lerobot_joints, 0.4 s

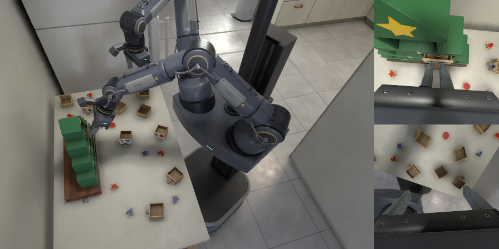R joints -43 -29 -41 129 -39 79 16, 236 -325 295, 0 0 -100, 0 -100 0, 110. L joints -65 73 -26 66 -1 33 29, 495 -279 184, 45 -22 -87, -44 -90 0, 13. Torso joints 587. Base. Camera 661 361 1012, -45 -41 -80, -73 68 7
{"right_j1.pos": -43.3, "right_j2.pos": -29.1, "right_j3.pos": -40.7, "right_j4.pos": 129.2, "right_j5.pos": -39.2, "right_j6.pos": 79.4, "right_j7.pos": 16.3, "right_grip.pos": 100, "left_j1.pos": -65.1, "left_j2.pos": 73.2, "left_j3.pos": -26.5, "left_j4.pos": 65.9, "left_j5.pos": -0.8, "left_j6.pos": 32.8, "left_j7.pos": 29.1, "left_grip.pos": 12, "t1.pos": 586.8, "forward.pos": 0.0, "left.pos": 0.0, "turn_left.pos": 0.0}

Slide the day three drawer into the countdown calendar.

{"right_j1.pos": -43.3, "right_j2.pos": -29.1, "right_j3.pos": -40.7, "right_j4.pos": 129.2, "right_j5.pos": -39.2, "right_j6.pos": 79.4, "right_j7.pos": 16.3, "right_grip.pos": 100, "left_j1.pos": -63.8, "left_j2.pos": 74.5, "left_j3.pos": -26.1, "left_j4.pos": 62.7, "left_j5.pos": -0.8, "left_j6.pos": 34.5, "left_j7.pos": 28.5, "left_grip.pos": 23, "t1.pos": 586.8, "forward.pos": 0.1, "left.pos": -0.1, "turn_left.pos": 0.0}
